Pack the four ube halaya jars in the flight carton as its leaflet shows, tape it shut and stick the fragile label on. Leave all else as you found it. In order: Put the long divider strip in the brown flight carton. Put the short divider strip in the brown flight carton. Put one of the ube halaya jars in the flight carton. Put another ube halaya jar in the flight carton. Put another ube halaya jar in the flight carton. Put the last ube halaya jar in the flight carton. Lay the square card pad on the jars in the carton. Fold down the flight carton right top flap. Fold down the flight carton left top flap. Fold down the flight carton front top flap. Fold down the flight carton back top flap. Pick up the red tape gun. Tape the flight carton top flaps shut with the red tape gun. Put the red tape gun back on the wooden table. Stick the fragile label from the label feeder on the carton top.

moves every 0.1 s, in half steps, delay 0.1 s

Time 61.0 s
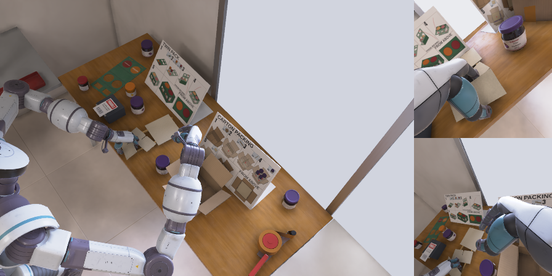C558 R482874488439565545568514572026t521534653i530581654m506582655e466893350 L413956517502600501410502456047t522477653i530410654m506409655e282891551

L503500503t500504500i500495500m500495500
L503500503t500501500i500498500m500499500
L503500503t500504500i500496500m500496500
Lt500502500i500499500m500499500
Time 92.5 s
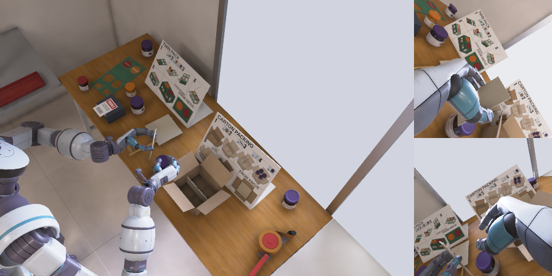C558 R467904470486550586599500516026t521535654i530581654m506582654e433932318 L451910501599511493497470405066t522486653i530399654m506400654e297939518

L540466468477472487500e593580373
L540466468477472487500e596568370
L540466468476474485500e596548382
L536466469479476486500e591526405
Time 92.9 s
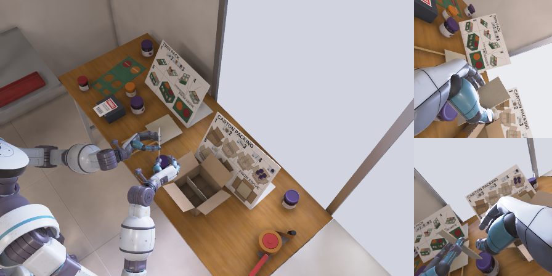C558 R467904470486550586599500516026t521535654i530581654m506582654e433932318 L458903496600503508509456411066t522486653i530399654m506400654e315953493

L523478480487484492500e560510445
L510490492
hold
hold
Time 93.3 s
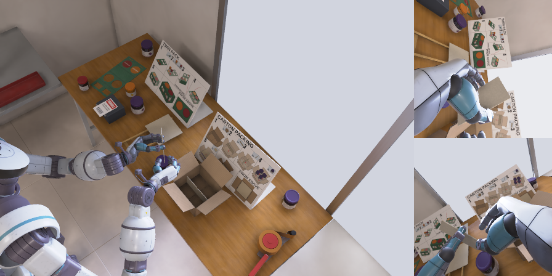C558 R467904470486549586599500516026t521535654i530581654m506582654e433932318 L461900494599500515513450414066t522486653i530399654m506400654e323954486

hold
L501500497
L501500497
R499500498 L501500497
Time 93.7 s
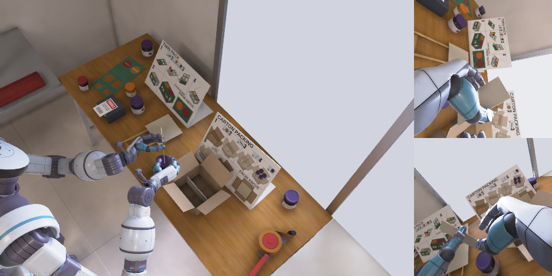C558 R467904470486549586599500516026t521535654i530581654m506582654e433932318 L461900494599500515513450414066t522486653i530399654m506400654e323954486

hold
hold
hold
R493514517498502501500t500503500i500497500m500497500
R488528533496506499500t500505499i500499500m499500500
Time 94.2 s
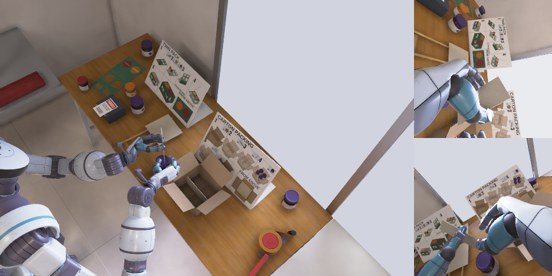C558 R467904470486550586599500516026t521535654i530581654m506582654e433933319 L461900494599500515513450414066t522486653i530399654m506400654e323954486

R489534544t501509498i500496499m500499500
R493528542t500501500i500499500m500498500
R496516527t500502500i500498500m500499500e497510522
Rt500505499i500496499m500498499
